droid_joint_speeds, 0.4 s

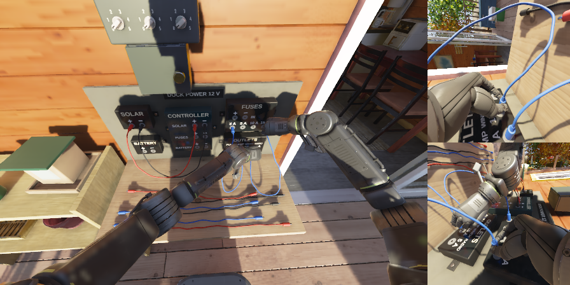R joints 34 48 -24 100 79 -60 -82, 591 -244 233, 69 0 -72, 1 100 0, 2, tips 12 30 105, 13 50 106, 5 38 53, -9 36 47, -18 35 43. L joints 46 -11 -59 56 25 -36 -48, 592 -200 90, 69 -1 -72, 1 100 0, 2, tips 13 -29 105, 13 -50 106, 6 -38 53, -9 -36 47, -18 -35 43. Torso joints 688. Base. Camera 135 -7 654, 70 -4 -72, -6 -100 0

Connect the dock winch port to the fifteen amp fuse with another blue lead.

[0.04, -0.02, -0.01, -0.05, 0.00, -0.01, -0.02, 1.00, 0.000, 0.000, 0.000, 0.000, 0.000, 0.000, 0.000, 0.000, 0.000, 0.000, 0.000, 0.000, 0.000, 0.000, 0.000, 0.06, 0.01, -0.07, -0.05, 0.06, 0.04, 0.04, 1.00, 0.000, 0.000, 0.000, 0.000, 0.000, 0.000, 0.000, 0.000, 0.000, 0.000, 0.000, 0.000, 0.000, 0.000, 0.000, 0.000, 0.000, 0.000, 0.000]
